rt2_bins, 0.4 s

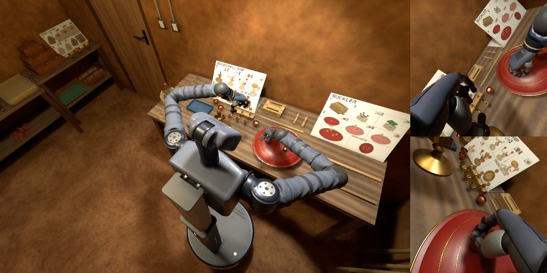R 525 -55 96, -1 1 -100, 72 70 0, 0, tips 27 51 117, 23 57 124, 6 62 125, -10 43 56, -22 42 51. L 490 131 312, 0 0 -100, -89 45 0, 29, tips 16 -17 107, 17 -77 108, 6 -44 74, -10 -40 66, -21 -39 60. Base. Camera -213 -275 1165, 41 44 -80, 60 -79 -12

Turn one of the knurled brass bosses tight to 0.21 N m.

0 128 128 128 128 129 103 255 130 128 128 128 127 128 128 127 128 128 128 128 128 128 128 128 128 128 128 128 128 178 128 128 128 128 128 128 128 128 128 128 128 128 128 128 128 128 128 128
